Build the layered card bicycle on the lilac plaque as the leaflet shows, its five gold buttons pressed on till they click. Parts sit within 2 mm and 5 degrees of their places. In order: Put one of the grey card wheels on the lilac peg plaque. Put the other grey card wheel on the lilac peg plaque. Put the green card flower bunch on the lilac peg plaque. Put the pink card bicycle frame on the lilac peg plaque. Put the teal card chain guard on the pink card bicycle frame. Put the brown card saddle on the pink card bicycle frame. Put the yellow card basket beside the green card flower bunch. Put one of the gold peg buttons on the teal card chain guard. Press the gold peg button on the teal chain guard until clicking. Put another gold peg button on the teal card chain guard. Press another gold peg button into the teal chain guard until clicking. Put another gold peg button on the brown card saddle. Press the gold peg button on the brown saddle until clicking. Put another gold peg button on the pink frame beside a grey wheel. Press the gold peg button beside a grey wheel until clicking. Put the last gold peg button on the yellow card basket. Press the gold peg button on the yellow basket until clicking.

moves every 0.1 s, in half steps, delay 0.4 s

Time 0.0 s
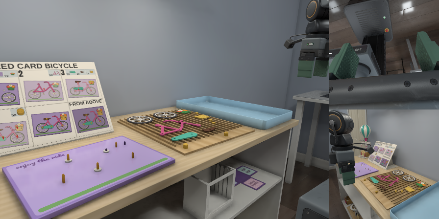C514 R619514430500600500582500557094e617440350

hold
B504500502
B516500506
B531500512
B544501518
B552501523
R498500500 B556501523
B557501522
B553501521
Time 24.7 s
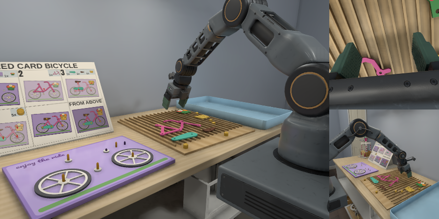C514 R513557508476592532581500558083e559469427

R524512549
R511506521
hold
hold
hold
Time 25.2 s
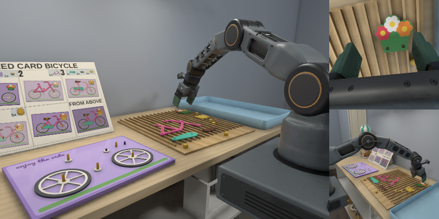C514 R524558530474591532578500563083e564486440

hold
hold
R498500500
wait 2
R500500498
hold
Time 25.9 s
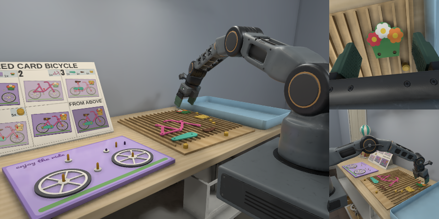C514 R526560534473591533577500563083e565489442

R498504502
R485520519
R472538531
R479538523
R494526506
R500512500
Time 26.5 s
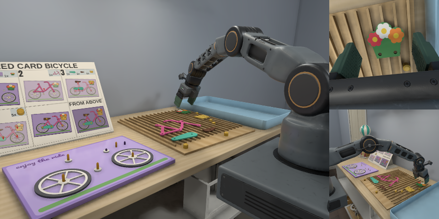C514 R526560534473590533577500563083e564489442

R500508500
hold
hold
R500500500500500500460
R500500500500500500460
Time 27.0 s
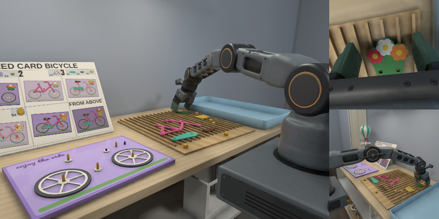C514 R522568539473591533577500563083e562502445

R500500500500500500460
R500500500500500500460
R500500500500500500460
R500500500500500500490
R500498500500500500490
R500488500500500500490
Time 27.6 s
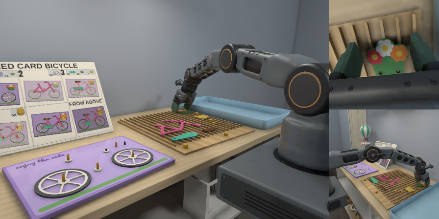C514 R522568539473591533577500563073e562502445

R500474500
R500456500
R500448500
R500464500
R500488500
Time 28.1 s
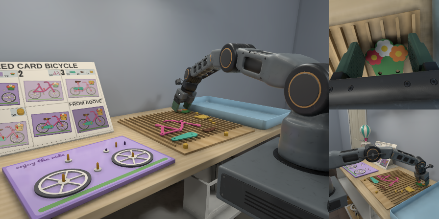C514 R522566539473591533577500563071e562502445

hold
hold
R483496471
R463492440500498500500
R452490416
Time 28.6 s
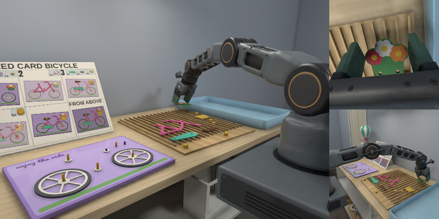C514 R522558539473591533577500563071e563497444

R449498410
R447500407498498500500
R445500405498496500500
R447500407
R447500407500498500500
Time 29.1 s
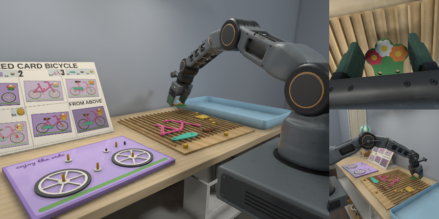C514 R514557525473590533577500564071e560484438

R445500407500498500500
R445500407
R445500409498498500500
R447498409498496500500
R447500407
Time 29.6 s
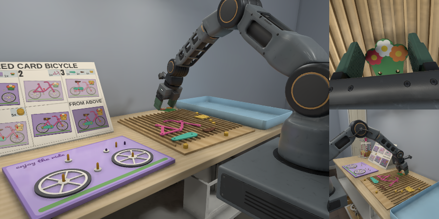C514 R499557499472590533575500566071e554469424

R445500407500498500500
R445500409500498500500
R445500407500496500500
R445500407
R445500407
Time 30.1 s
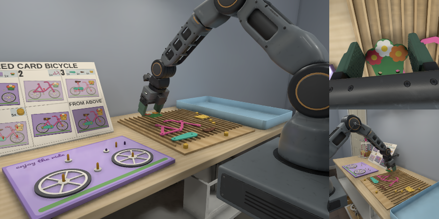C514 R484557473471590532574500567071e548462412

R447500407498498500500
R447500407
R447506407500498502500
R447514411500496500500
R456522424
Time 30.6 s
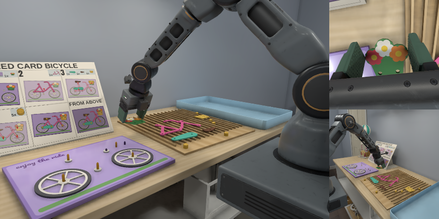C514 R469557448471590532573499569071e542460400

R465524440
R482516467
R493506488
R500500500
hold
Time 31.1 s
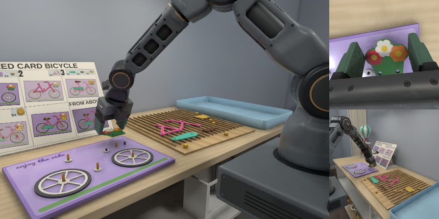C514 R457560426470590531571499570071e534462390

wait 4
R502500502
hold
hold
hold
R517504515
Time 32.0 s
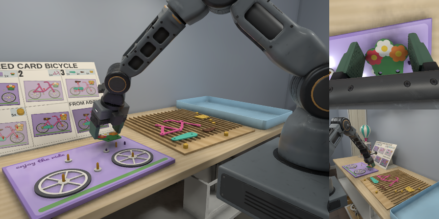C514 R454562422470590531571500570071e532464388

R531510528
R525514523
R508514508
R500512500
R500512500
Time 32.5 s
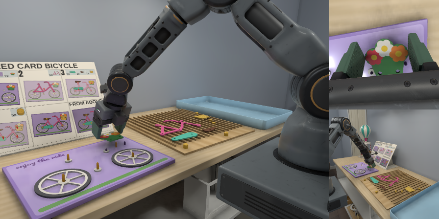C514 R457562424470590531571500570071e533463389

R502516500
R502518500
R500512500
R500506500
hold
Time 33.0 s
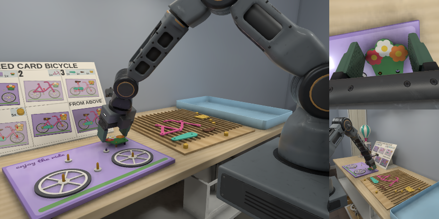C514 R459566426470590531571500570071e533464391

hold
hold
R500500500500500500510
hold
hold
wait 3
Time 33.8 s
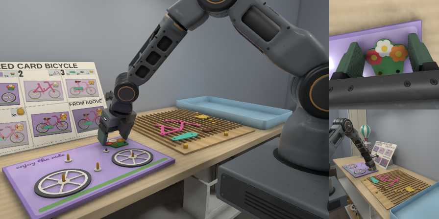C514 R459569426470590531571500570071e532465391

R502486502500498500500
R508458506500494500500
R519448511500488496460
R531462516500476492460
R537478520499468490460
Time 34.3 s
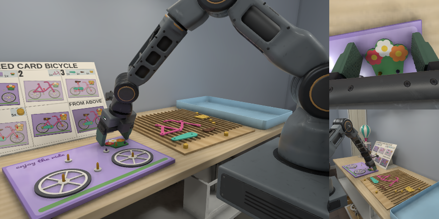C514 R459569426470590531571500570081e532465391

R541484522499466488500
R543488522499466488460
R541494522499466488460
R543498524499466488460
R545500524499466488500
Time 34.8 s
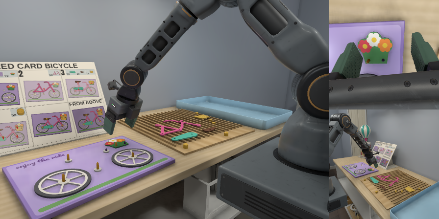C514 R465559429470592525558497581077e540458392

R545500524499466488500
R543500524499466488500
R543502524499466488500
R545502522501466488500
R545500524501466488500
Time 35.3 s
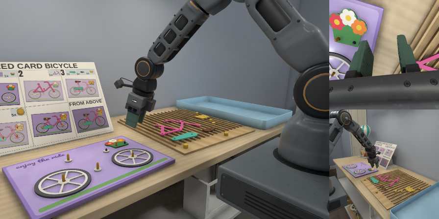C514 R477557435473595515529493595041e546455396

R545500524499466488500
R543500524499466488500
R545500524499466488500
R545502524499466488500
R545504524499466488500
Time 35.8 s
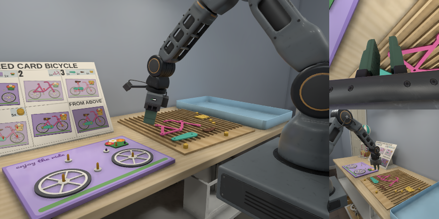C514 R488558441480598508500491600019e550454400

R543508524499466488500
R543512524499466490500
R543514524499466488500
R543514522499468488500
R533510518500476492500
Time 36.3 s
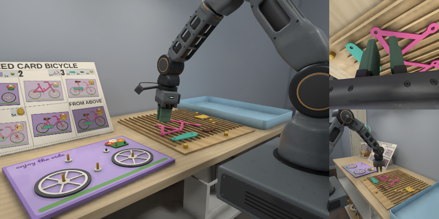C514 R501558448489599502467494594019e554454404

R514506507500488496500
hold
R500500500
hold
R492512492
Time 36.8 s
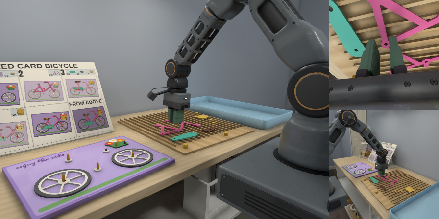C514 R512561454499600500439500579019e555455408

R475534479
R473542477
R485532489
R498518498
R500512500
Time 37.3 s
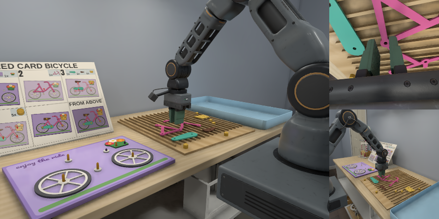C514 R513562454500600500437500577019e555456408

hold
hold
R500502500500500500481
hold
hold
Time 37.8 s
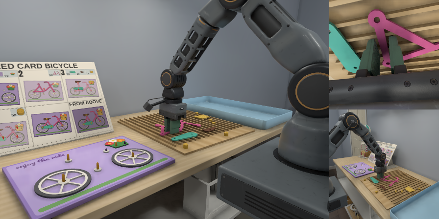C514 R509570451500600500437500577019e550460410

hold
hold
hold
R500500498
R502490498
R500476500
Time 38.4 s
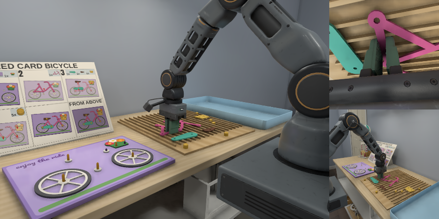C514 R509570451500600500437500577010e550460410

R500456502
R500446500
R500462500
hold
hold
hold
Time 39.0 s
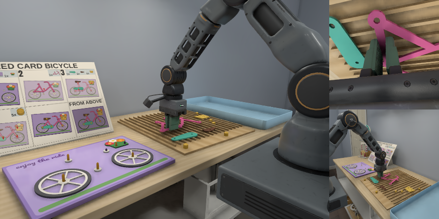C514 R509565451500600500437500577010e552457408

R483492473
R461484444500498500500
R450486424
R446492417500496500500
R442498415
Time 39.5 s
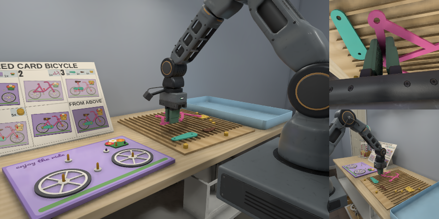C514 R509560451500600500437500577010e554455406

R440500413500496500500
R442500413
R442500413
R442500413498496502500
R442500413
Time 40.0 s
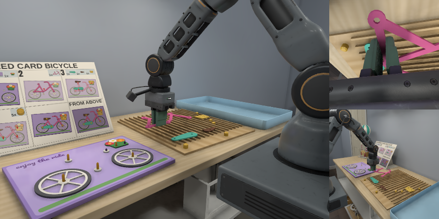C514 R496558431501600500435500576010e549453397

R442500413500496500500
R442500413500496500500
R440500413
R442500415498496500500
R442504415
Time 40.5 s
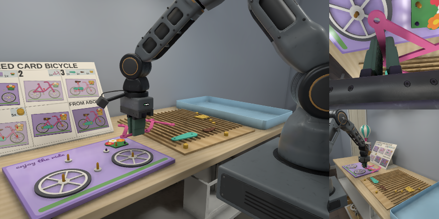C514 R480558407500600500433500574010e542455387

R444506417500496500500
R450510424
R461512440
R478508467
hold
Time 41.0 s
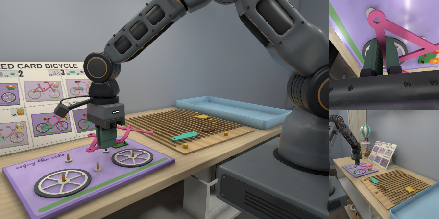C514 R464558383501600500430500572010e533461377

hold
hold
R498516500500498500500
R498528500
R498528500500500502500
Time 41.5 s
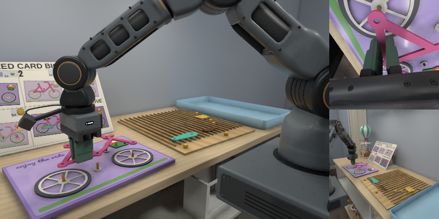C514 R455560370501600500429500571010e527467371

R500518500
R502512500
R500512500
R500516500
R500516502
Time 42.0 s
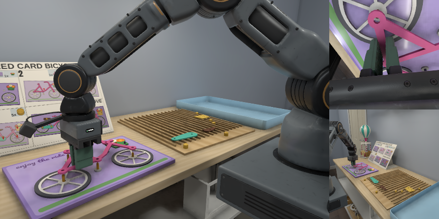C514 R455564370500600500429500570010e526469371

R500512502
R500506500
hold
hold
R500500500500500500510
